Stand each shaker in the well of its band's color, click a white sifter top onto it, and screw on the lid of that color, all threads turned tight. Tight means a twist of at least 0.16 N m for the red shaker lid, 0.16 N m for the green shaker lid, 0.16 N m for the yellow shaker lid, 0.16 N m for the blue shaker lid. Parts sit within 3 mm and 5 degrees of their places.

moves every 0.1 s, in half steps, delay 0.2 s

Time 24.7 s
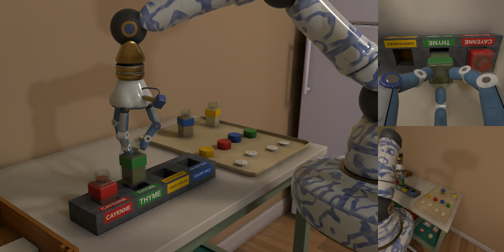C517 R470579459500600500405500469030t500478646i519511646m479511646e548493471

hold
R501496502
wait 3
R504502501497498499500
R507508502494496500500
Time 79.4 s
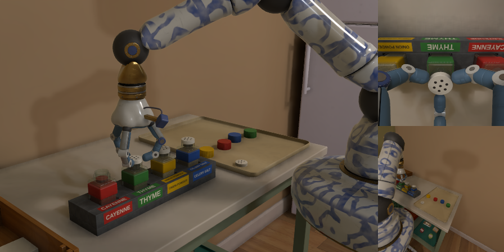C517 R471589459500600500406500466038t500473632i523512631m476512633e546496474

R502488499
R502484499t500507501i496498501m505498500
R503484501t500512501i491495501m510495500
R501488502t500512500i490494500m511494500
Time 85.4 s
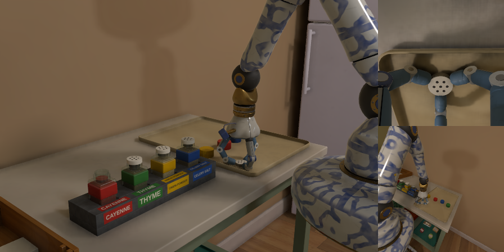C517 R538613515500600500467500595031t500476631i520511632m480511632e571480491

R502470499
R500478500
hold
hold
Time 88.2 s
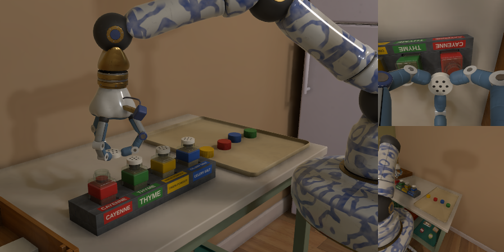C517 R460581444498600499404498471031t500476632i520511632m480511632e539504466

R497508499
hold
hold
R499502503
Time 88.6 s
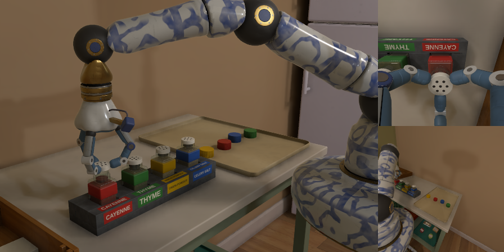C517 R457586442501600500406501466031t500476632i520511632m480511632e534511463

R499508503
R499512503499498503500
R500512500i498499499m502499499
R500508500500500500500t500501500i499500500m501500500
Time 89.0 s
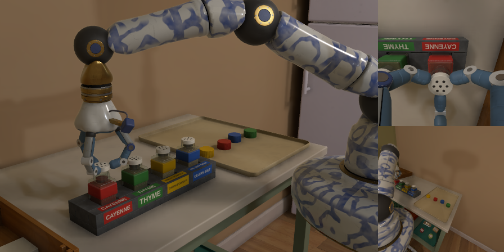C517 R456587442500600500406500466031t500476632i520511632m480511632e534511463

R500506500t500499500i501500500m499500500
Rt500498500i501501500m499501500
Rt500498500i502501500m498501500
R500500500t500497500i502501500m498501500
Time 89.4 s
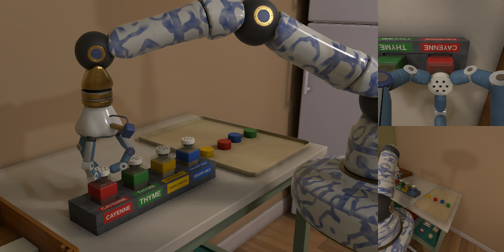C517 R456589442500600500406500466032t500476632i520511632m479511632e534512463

Rt500497500i503502500m497502500
Ri503502500
Rm498502500
R503492501
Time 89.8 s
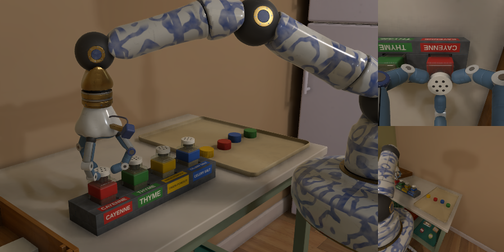C517 R456589442500600500406500466038t500472632i523512632m477512632e534512463

R503484501t500504500i498499500m502500500
R503482501t500510500i493496500m507496500
R501486502t500512500i490495500m510495500
R500492500t500510500i490495500m510494500
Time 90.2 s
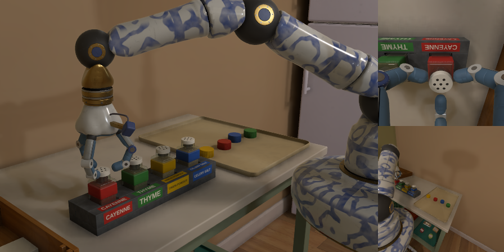C517 R456588442500600500406500466041t500472632i525514632m475514632e534511463

R500496500t500501498i495498497m505497497
Rt500496500i499500500m501500500
R500502500t500501501i498499501m502499501
R500510500
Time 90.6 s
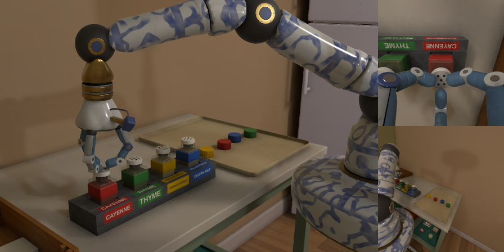C517 R456586442500600500406500466017t500484632i514508632m485508632e535510463

R500516500t500504501
R501524502t500506496i491495494m509495494
R501536502t500509494i487492490m513492490
R498542501t500507496i489493493m511494492
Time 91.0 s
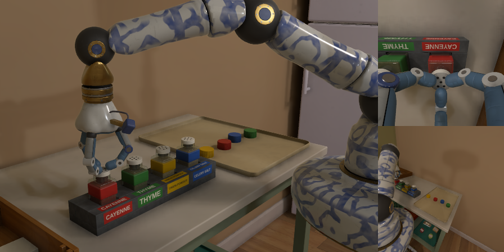C517 R456587442500600500406500466015t500484632i513508633m487508633e534511463

R498542501t500503501i495497498m506497498
Rm505497499
R497540499m506497499
hold
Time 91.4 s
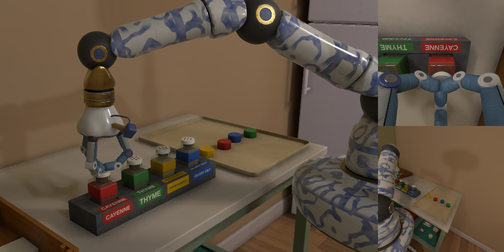C517 R457589443499600500406499466001t500490626i506504626m493504626e534511464

hold
R497512499t500501502i497498500m504498500
R500484500t500492507i507504507m494504507
R500460500t500478512i520512512m480512511
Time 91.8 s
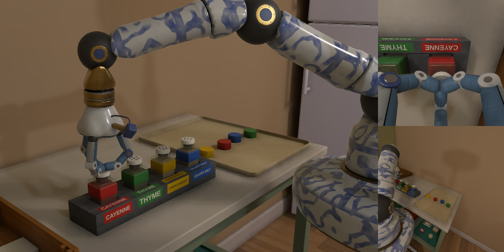C517 R457589443499600500406499466001t500490626i506504626m493504626e534511464

R502448499t500474511i526515512m474515511
R502466499t500481506i520512507
R500488500
hold
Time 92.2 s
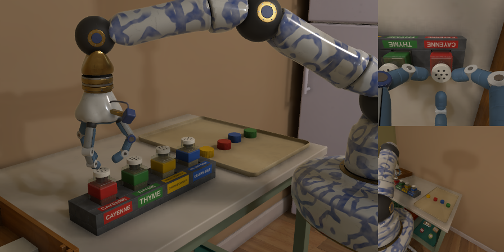C517 R457582442500600500406500466038t500471638i522513637m478513637e535510463

hold
Rt500501498
Rt500496502i505503503m495503503
Rt500480508i517510508m483510508
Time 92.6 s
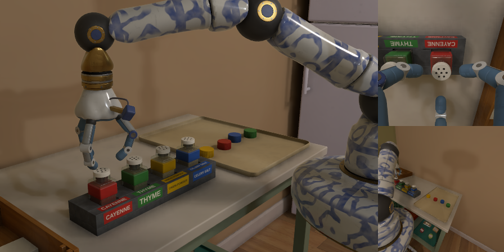C517 R457581442500600500406500466060t500463640i533519640m467519640e535509463

Rt500467509i530517508m470517508
Rt500465505i530517504m470517504
Rt500478500i522512499m479513499
Rt500488498i510506498
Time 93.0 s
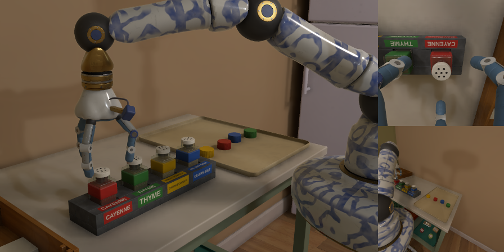C517 R457581442500600500406500466112t500437648i556532649m444532649e535509463

Rt500494499
Rt500496499
Rt500499500
R503496503t500507500i498499500m502498500
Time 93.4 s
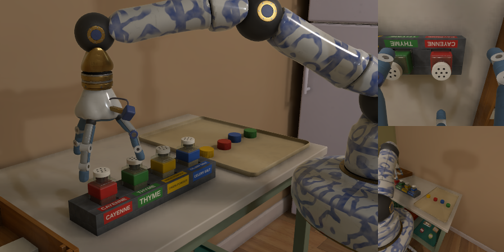C517 R457581442500600500406500466142t500419647i570541647m430541647e535509463

R512482517501498502500t500512500i493496500m507496500
R523470539500496506500t500511500i491494500m509494500
R540466565499490515500t500509499i491495499m509495499
R555470583499486523500t500506499i491495499m509495499
